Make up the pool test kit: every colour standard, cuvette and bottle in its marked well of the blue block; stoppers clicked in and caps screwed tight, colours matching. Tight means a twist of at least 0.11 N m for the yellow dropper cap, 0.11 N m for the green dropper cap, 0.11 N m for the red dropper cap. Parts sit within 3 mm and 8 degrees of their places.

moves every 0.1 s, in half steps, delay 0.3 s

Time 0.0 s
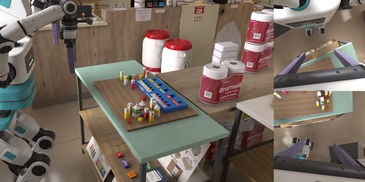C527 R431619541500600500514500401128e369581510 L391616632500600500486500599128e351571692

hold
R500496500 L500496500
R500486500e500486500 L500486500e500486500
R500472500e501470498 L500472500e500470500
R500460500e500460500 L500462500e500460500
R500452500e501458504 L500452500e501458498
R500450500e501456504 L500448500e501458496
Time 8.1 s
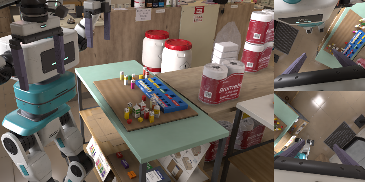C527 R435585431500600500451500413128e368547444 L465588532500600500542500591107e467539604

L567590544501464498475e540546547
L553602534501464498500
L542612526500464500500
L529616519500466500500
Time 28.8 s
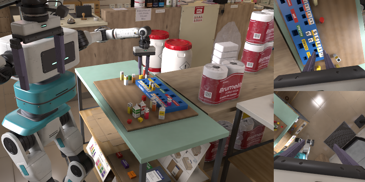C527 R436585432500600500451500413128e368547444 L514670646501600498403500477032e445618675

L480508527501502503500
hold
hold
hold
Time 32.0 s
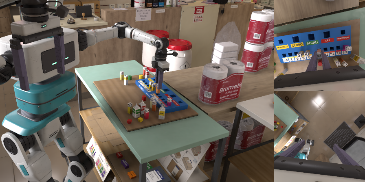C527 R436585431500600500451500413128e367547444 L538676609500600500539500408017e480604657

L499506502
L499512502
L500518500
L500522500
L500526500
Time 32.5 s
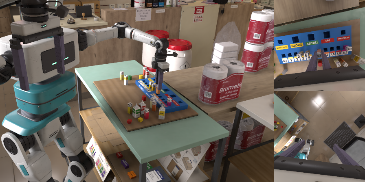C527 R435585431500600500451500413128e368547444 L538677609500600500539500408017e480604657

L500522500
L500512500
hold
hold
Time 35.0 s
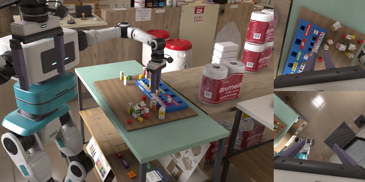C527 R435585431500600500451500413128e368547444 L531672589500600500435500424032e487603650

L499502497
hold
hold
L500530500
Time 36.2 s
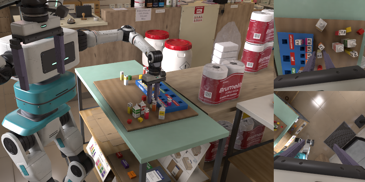C527 R435585431500600500451500413128e368547444 L528685581500600499417500444032e490606645

L499494502500498500500
L498468510500490500492
L496442524500478500500
L492434557499462502500
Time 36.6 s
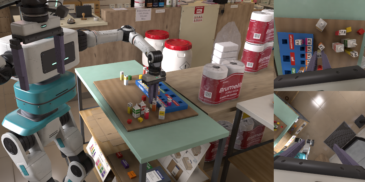C527 R435585431500600500451500413128e368547444 L528685582500600499418500443017e490606646

L489438590499448502500
L485454612500442500500
L483470622502442501500
L483478624501442503500
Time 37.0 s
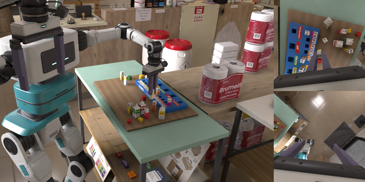C527 R435585431500600500451500413128e368547444 L527673591500600499432499426017e486604651

L483482624501442503500
L484482624502442501500
L484486624502440501500e431516530
L483502622502442501500e436522524
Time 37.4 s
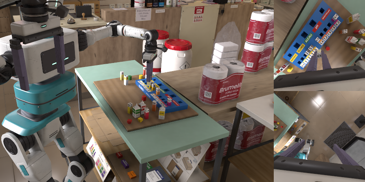C527 R435585431500600500451500413128e368547444 L523666618500600498471498404017e469605666

L483520615502444501500
L489544583502452501500
L494562547502462501500
L499550519502478501500
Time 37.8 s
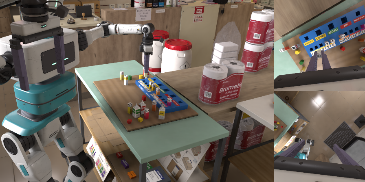C527 R436585431500600500451500413128e368547444 L520665645500600498516498401017e453609674

L501528504
L500512500
hold
hold
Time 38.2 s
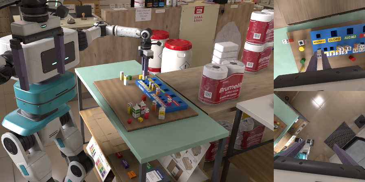C527 R436585431500600500451500413128e367547444 L519676654499600499540499408017e447609675

hold
L500504500
L502510501
L502518501
L500522500
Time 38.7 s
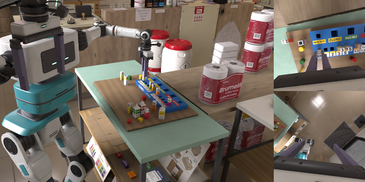C527 R435585431500600500451500413128e368547444 L519677654500600499539499408017e447609675

L500524500
L500522500
L500512500
hold
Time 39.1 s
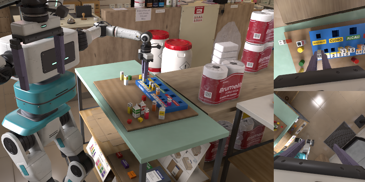C527 R436585431500600500451500413128e368547444 L519680654500600499539500408017e447609675

hold
L500500500500500500515
hold
hold
hold
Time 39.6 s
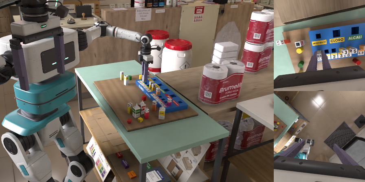C527 R435585431500600500451500413128e368547444 L519683654500600499539500408017e447609675

L500484500
L500456500
L496432501500494500500e496508501
L488420504500480500500
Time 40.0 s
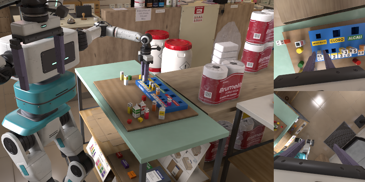C527 R435585431500600500451500413128e368547444 L519683654500600499539500408032e447609675

L472436513500458500500
L449476524499430502500
L436504530499414502500e437516509
L433516531501410503500e431520507
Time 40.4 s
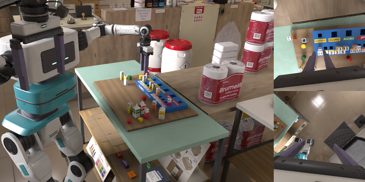C527 R436585431500600500451500413128e368547444 L517668655501600499549499413032e445610676

L433520531501410503500e428514504
L433522531500408500500e428510499
L434522529500408500500e429510495
L434522529499410502500e430492494
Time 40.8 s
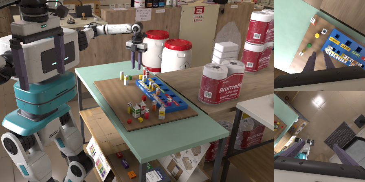C527 R435585431500600500451500413128e368547444 L503669662500600500592500460032e432613678

L439520527499426502500e437484492
L446516525499452502500e444492490
L462510516500476500500e463502491
L485504507
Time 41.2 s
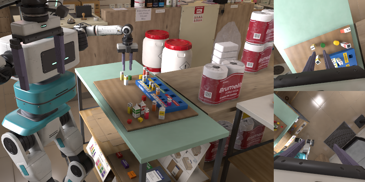C527 R436585431500600500451500413128e368547444 L488674668500600500596500528032e416614677

L497502501
hold
hold
L499532502499502502500
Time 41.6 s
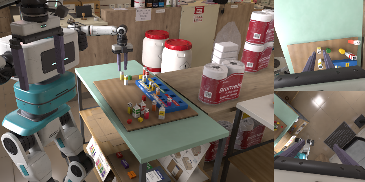C527 R435585431500600500451500413128e368547444 L482675671501600500590500543032e407613675

L499560504499504502500
L499548502e501514498
L500522500501502498478
L500508500
hold
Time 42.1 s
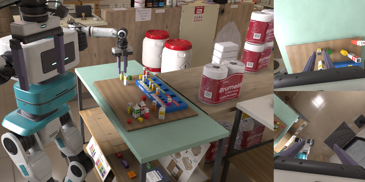C527 R435585431500600500451500413128e368547444 L482680671499600499591501542032e407613675

hold
L502496501500504500500
L508478496500526500500
L514458490499550502500
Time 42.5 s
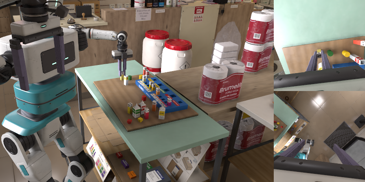C527 R435585431500600500451500413128e368547444 L482685671500600499591500541017e407615675

L523452485500572500500e527484508
L531458479500590500500e535490509
L538466478500596500500e542492509
L541472475500596500500e544494508
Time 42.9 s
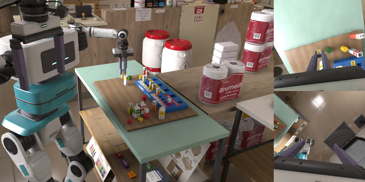C527 R435585431500600500451500413128e368547444 L483680671500600499598501522017e409613676

L544476473500596500500e547496506
L544480473500596500500e549490505
L544482472498594499500e552492502
L547482470499596497500e549494501
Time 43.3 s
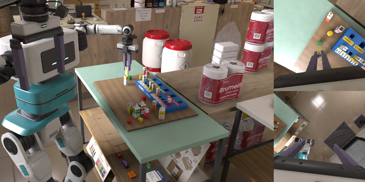C527 R436585432500600500451500413128e367547444 L491672666499600500588500453017e418611677

L546484472501596498500e549496499
L544486472500596500500e555494496
L546486472500596500500e551494495
L546486472499596497500e550496493
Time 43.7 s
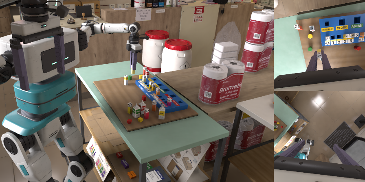C527 R436585431500600500451500413128e367547444 L501668659500600500533500406017e429609678

L547486470499596497500e550496491
L545490470500596500500e553494488
L544502472500592500500e547496487
L539516476501582498500
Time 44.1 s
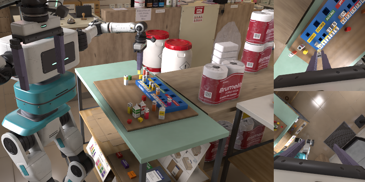C527 R436585431500600500451500413128e368547444 L511665653500600500461500408017e441608677

L522544487501550498500
L508566496
L500556500
L499532502
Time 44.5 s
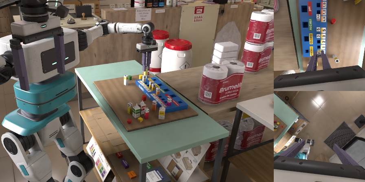C527 R436585431500600500451500413128e368547444 L521665647500600500411500454017e452607674

hold
hold
L500500500
hold
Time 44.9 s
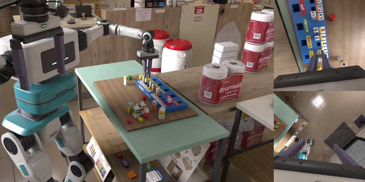C527 R436585431500600500451500413128e368547444 L522676646500600500408500461017e452606674

hold
L500504500499502502500
L500510500
L500518500
L500524500
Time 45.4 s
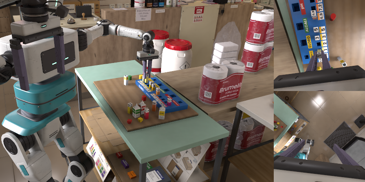C527 R435585431500600500451500413128e368547444 L522677646500600500408500461017e452606674

L500524500
L500522500
L500512500
L500504500
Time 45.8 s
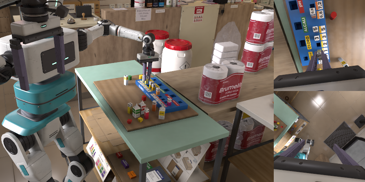C527 R435585431500600500451500413128e368547444 L522681646500600500408499461017e453606674

hold
hold
L500502500500500500515
hold
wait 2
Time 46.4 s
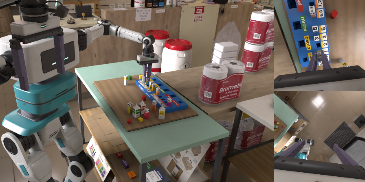C527 R435585431500600500451500413128e368547444 L522683646500600500408500461017e453606674

L498484499
L500454500
L501428509e496504501
L499418525e493508502
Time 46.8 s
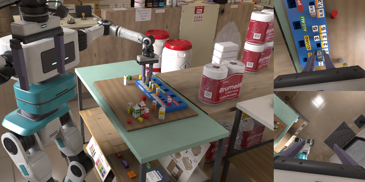C527 R435585431500600500451500413128e368547444 L522683646500600500408500461032e453606674

L499440555499498502500
L499482591
L496516616500498500500
L497526620
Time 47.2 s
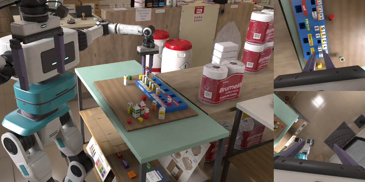C527 R435585431500600500451500413128e368547444 L522668650500600499408500461032e451607674

L496528616502498501500e491502501
L497528612e501506498
L501524596503498499500
L499518574
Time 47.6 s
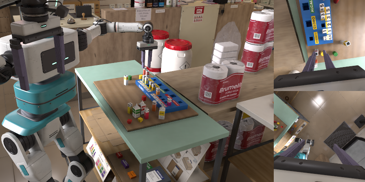C527 R435585432500600500451500413128e367547444 L521670675500600499408499460032e447606676

L500512547
hold
L501502503
L500500500
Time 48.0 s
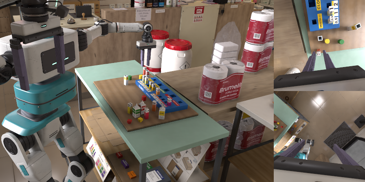C527 R435585432500600500451500413128e368547444 L521675694499600499409499458032e448607675

hold
L500516500
L500548500
L502556501
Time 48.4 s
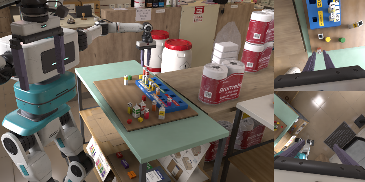C527 R435585431500600500451500413128e368547444 L521676695500600500409500459032e449607675

L502536501
L500514500500498500477
hold
hold
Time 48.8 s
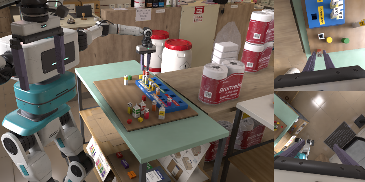C527 R436585432500600500451500413128e368547444 L521684695499600500409499459032e450607675

hold
hold
hold
hold
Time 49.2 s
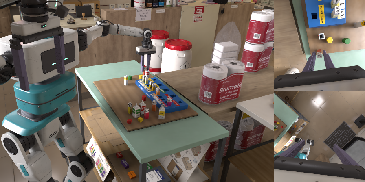C527 R435585431500600500451500413128e368547444 L521685695499600500409499458027e450607675

hold
L501484498500506500500
L501452496500512500500
L502424484500522500500e493502502
L507406462500536500500e497502501
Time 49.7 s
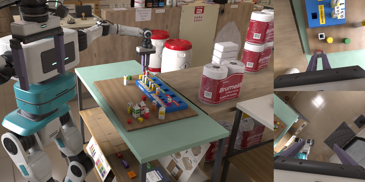C527 R436585431500600500451500413128e368547444 L521685695499600500409499458017e450607675

L514410437500544500500e509496499
L520432409499546502500e519496494
L526460388499546502500
L529484381499546502500
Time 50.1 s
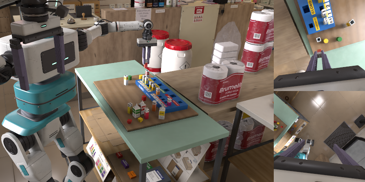C527 R435585432500600500451500413128e368547444 L522667689501600500402501479017e448607675

L529498379497546501500
L527502378498546499500
L527502378498546499500
L529502379498546499500
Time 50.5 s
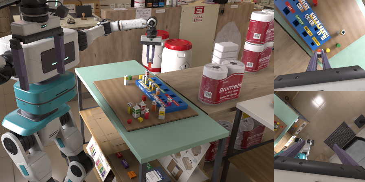C527 R435585431500600500451500413128e368547444 L528660665500600500401500514017e454606673

L529502379498546499500
L527502378500546500500
L527502378500546500500
L529502379498546499500
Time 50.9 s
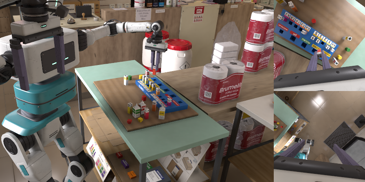C527 R435585431500600500451500413128e368547444 L534661638500600500412500548017e464605668

Re500500500 L528512382498546499500e564492440
L527530386498546499500
L523548408498540499500
L512566443500534500500
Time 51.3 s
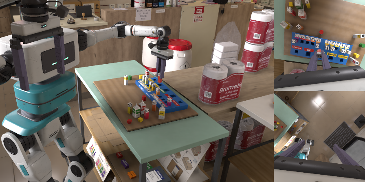C527 R435585431500600500451500413128e368547444 L540661614500600500431500573017e479605658

L507560475499522497500
L503540492499510497500
L500520500
hold
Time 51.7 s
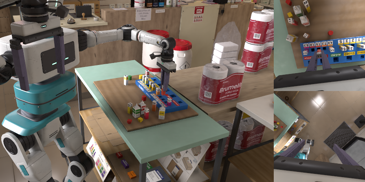C527 R436585431500600500451500413128e368547444 L544673593499600500459499591017e490605646

hold
hold
L499504502
L499510502
L500518500
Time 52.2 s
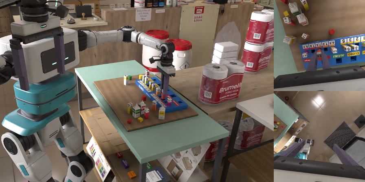C527 R435585431500600500451500413128e368547444 L544677593500600500461500592017e490607645

L500524500
L500524500
L500522500
hold
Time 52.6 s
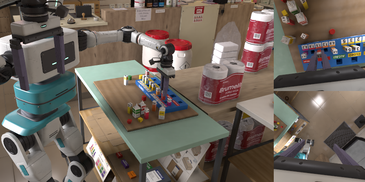C527 R435585431500600500451500413128e368547444 L544680593500600500461500592017e490608645

hold
hold
L502502501500500500515
hold
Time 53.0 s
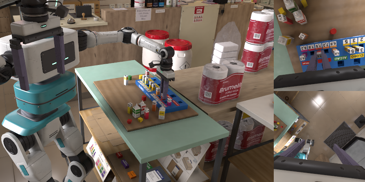C527 R435585431500600500451500413128e368547444 L544683593500600500461500592017e490609645

hold
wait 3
L498482499
L498450499
L495424490498498499500
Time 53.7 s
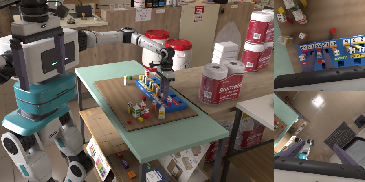C527 R436585431500600500451500413128e368547444 L544684593500600500461500592032e490609645

L484414473
L468432448
L449468418501498503500e520486469
L437496398501496503500e527490456
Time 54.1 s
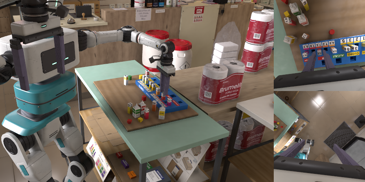C527 R436585431500600500451500413128e368547444 L544674592500600499461501592032e490607646

L435506393500496500500
L436516396
L440528402499498502500
L452540423499496502500
